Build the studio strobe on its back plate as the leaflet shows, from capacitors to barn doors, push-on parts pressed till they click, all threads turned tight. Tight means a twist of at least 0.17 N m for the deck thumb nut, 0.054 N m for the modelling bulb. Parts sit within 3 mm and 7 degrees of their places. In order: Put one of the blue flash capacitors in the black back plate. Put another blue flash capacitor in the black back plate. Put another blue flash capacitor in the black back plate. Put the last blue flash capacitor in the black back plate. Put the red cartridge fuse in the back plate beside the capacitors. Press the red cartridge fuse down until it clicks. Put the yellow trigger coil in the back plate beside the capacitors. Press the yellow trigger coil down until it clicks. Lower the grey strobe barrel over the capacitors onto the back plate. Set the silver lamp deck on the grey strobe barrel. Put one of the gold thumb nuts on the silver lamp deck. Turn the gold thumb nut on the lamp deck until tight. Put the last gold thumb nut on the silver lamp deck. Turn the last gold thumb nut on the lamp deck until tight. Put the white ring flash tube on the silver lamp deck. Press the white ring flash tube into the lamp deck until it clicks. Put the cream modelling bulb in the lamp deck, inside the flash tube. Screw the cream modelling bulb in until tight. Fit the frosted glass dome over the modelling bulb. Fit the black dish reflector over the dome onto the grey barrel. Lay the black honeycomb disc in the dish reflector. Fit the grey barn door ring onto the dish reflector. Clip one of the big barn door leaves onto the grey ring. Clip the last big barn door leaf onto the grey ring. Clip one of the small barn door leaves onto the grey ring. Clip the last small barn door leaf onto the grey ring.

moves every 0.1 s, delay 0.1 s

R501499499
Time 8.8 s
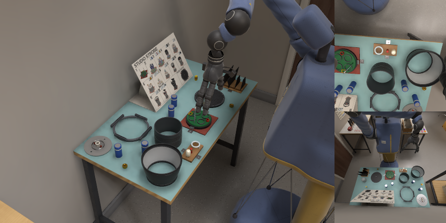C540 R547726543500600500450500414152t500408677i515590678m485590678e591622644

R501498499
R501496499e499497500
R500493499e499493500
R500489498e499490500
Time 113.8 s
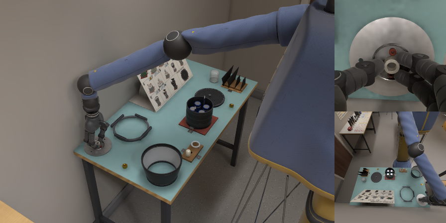C540 R415816567500600500448500415016t500479677i515518678m485517678e513681571

Rt500511496i500494497m500496498
Rt500520492i500487495m500490495
Rt500516494i500489496m500490496
R503498499i500488496
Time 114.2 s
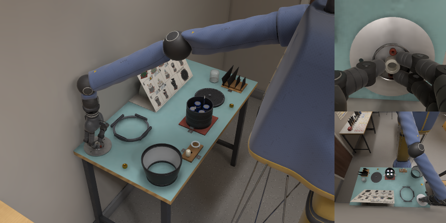C540 R414816567500600501448500415012t500482676i515517678m485515677e513681571

R504498499t500514494i500487495m500490496
hold
hold
R502498498500500500500m500491497
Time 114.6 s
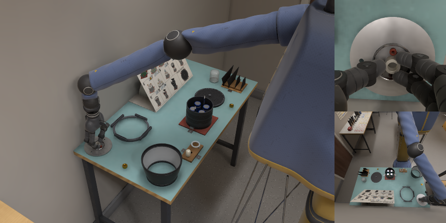C540 R415816567500600500448500415011t500482676i515517678m485514677e514681572

hold
R502490499
R502477499
R509468502t500516493i500486494m500490496
R521465505t500518492i500484493m500488495e512477543
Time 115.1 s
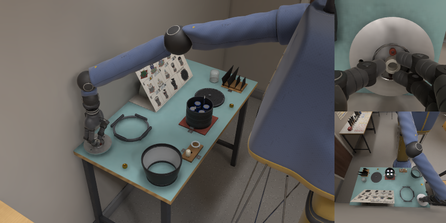C540 R415810567499600501448500415011t500482676i515517678m485514677e514678577

R531467510t500521490i500481492m500486494e519478551
R541475514e526485553
R550483517m500486494e533491554
R555484518e537492553
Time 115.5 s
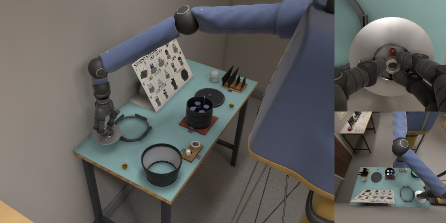C540 R430798573499600501448500415010t500483675i515517678m485514677e524669601

R557484518e540492550
R557484519e541493546
R558485519e541491542
R558485519e542490539
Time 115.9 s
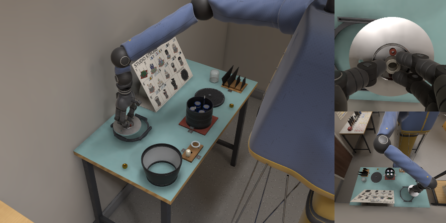C540 R455792582498600501448500415010t500483675i515517678m485514677e543664626

R557484519e544490537
R557484519499501498500e546493534
R558484519e547490532
R558485519
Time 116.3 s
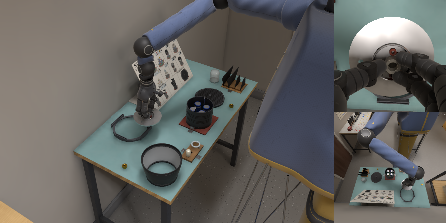C540 R480785591499600501447500415010t500483675i515517678m485514677e563659643

R558485519500500499500
R557484519
R557484519e552488522
R557484519e554487520
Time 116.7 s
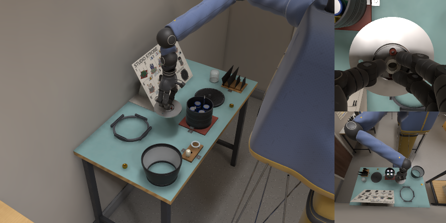C540 R505779601499600501447500415010t500483675i515517678m485514677e586654656

R557484519e558489518
R557484519e560490515
R556486519e560489512
R549497516
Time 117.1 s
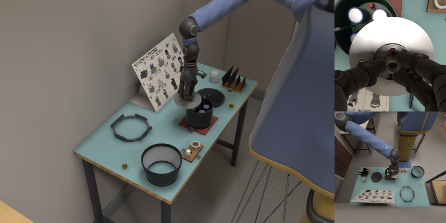C540 R530773610499600501447500415010t500483675i515517678m485514677e612649664

R538509512
R522516506500501499500
R507516501
R501509499i500480492m500487495
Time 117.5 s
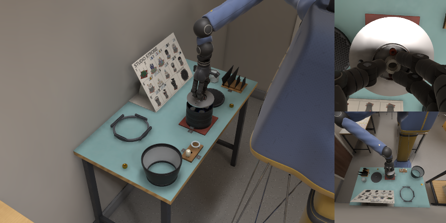C540 R544777615499600501447500415010t500483675i515517678m485514677e629649666

R501501499
hold
hold
hold
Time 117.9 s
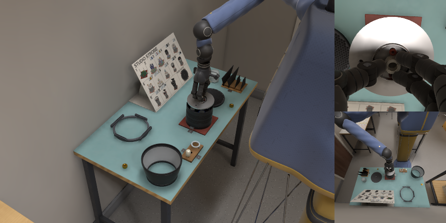C540 R544779615500600501447501415010t500483675i515517678m485514677e629650666

hold
R498498498
R498498498
hold
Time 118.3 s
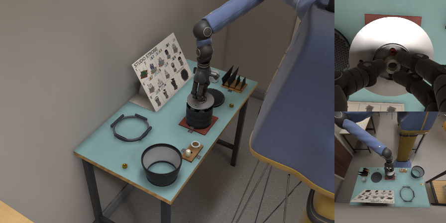C540 R544779615500600501447500415010t500483675i515517678m485514677e629650666

R500498499
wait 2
R500497499498500501500
R500497499496501502500
R501497499497501502500
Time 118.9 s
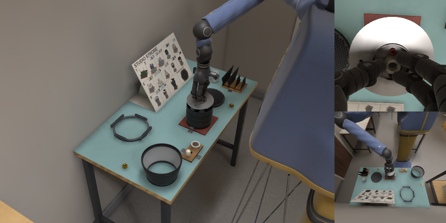C540 R544779615499600500447499415010t500483675i515517678m485514677e630650666

hold
hold
hold
R500499498
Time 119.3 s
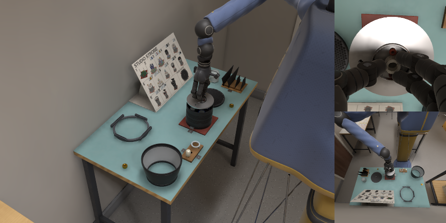C540 R544779615498600497446496416010t500483675i515517678m485514677e632650666

R500501499t500520491i500479491
R500503499
R500503499
R500503498
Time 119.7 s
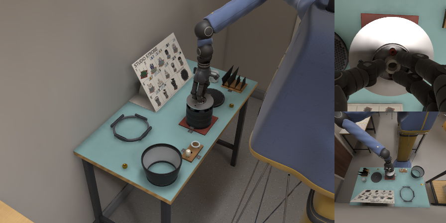C540 R543781615498600497446496416010t500483675i515517678m485514677e632651666

R501503498
R501502498
R500502499
R500502499
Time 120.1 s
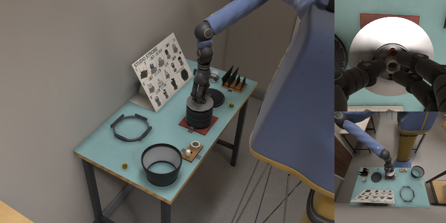C540 R543783615498600497446496416010t500483675i515517678m485514677e632652666

R501503499
R501503499e500500500
R500503498
R500501498
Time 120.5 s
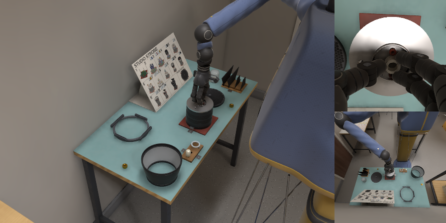C540 R544785615498600497446496416010t500483675i515517678m485514677e631653666

R500499499
R500498499
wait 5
Rt500510496i500489496m500494498
R501497499t500501500i500499500m500499500
R501496499t500498500i500501500m500501500
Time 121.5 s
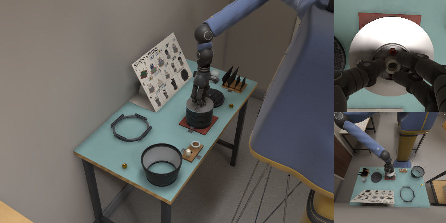C540 R543786615497600497446496416011t500482676i515517678m485514677e631653666

R500493498t500498500i500503500m500503500
R500482498t500497499i500503499m500504499
R500471498500498500500i500503500
R501463498500488499500t500497500i500503500m500505500
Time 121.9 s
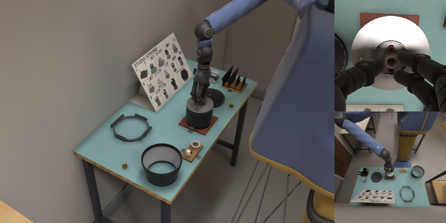C540 R543780615497600497446496416017t500479676i515520678m485517677e632652666

R502462499500477499500t500497501m500505501
R508476504500470499500i500502500e508485501
R516494510501465499500t500498501e514490501
R524511514501464500500
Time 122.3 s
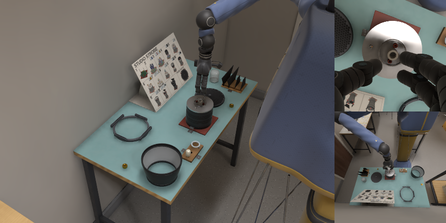C540 R545768616499600497474496404023t500476676i515523678m485522677e635644667

R530522517501464500500
R533527519501464500500
R532527520501464500500m500501501e528503498
R532527519501464500500
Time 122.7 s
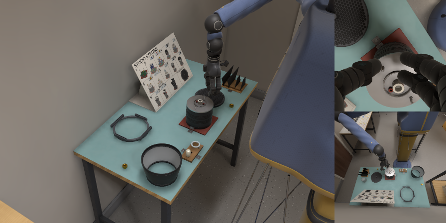C540 R559779625501600498536497407025t500476677i515523678m485522678e646646667

R532527519501464500500
R533528520501464501500
R532527520501464501500
R532526520501464501500e525503495
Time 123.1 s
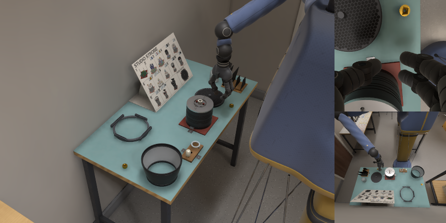C540 R573792635502600499580498440026t500476677i515523678m485524678e658648666

R532527519500464501500e524502495
R529524517500467502500e522501495
R525520514501472502500
R519514511501480501500
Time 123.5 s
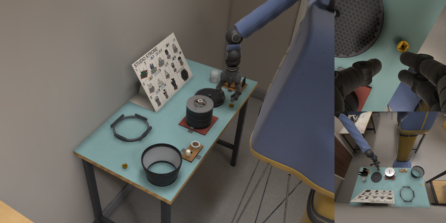C540 R586804644501600500599499488026t500476677i515523678m485524678e667648664

R512509506500487500500
R506503502500493500500
R502499500
hold
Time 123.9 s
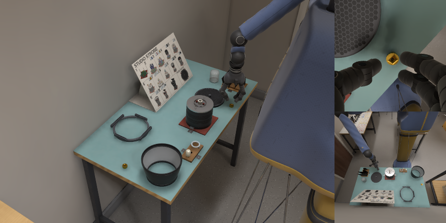C540 R591808647500600500600500505026t500476677i515523678m485524678e671649663

hold
R501510497501500501500t500495500i500504500m500504500
R502522496
R502523497t500496500
R500518499
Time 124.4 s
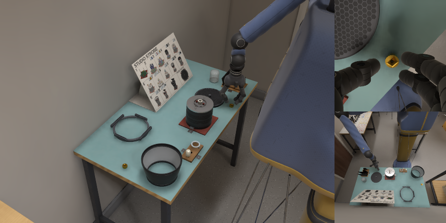C540 R591813646500600500600500505031t500472677i515526678m485526678e670651663

R500509498
R500501498
hold
hold
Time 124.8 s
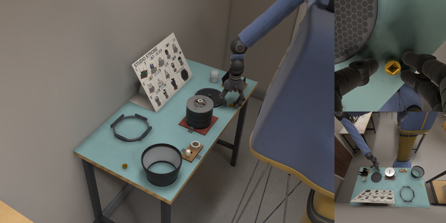C540 R591818646500600500600500505034t500471677i515527678m485527679e667654663

Rt500504500i500496500m500495500
Rt500505500i500495500m500494500
Rt500505500
Rt500505500i500495500m500494500
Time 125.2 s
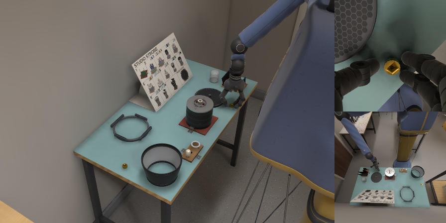C540 R591818646499600500600501505029t500474677i515525678m485524679e667654663

Rt500505500i500495500m500494500
Rt500505500i500495500m500494500
Rt500505500i500495500m500494499
Rt500500499i500495500m500499499
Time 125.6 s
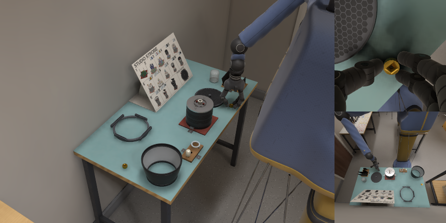C540 R591818646499600500600501505018t500479677i515519678m485519679e667654663

Rt500499500i500495500
Rt500503499i500499500m500497499
Rt500508498i500498499m500494499
Rt500510497i500497498m500493498
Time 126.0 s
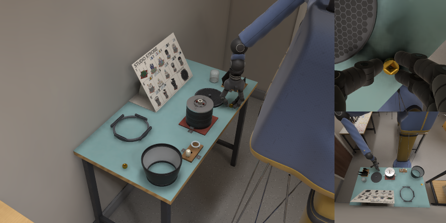C540 R591818646499600500600501505016t500478677i515516678m485518678e667653663

Ri500496498m500493498
Rm500492497
hold
hold
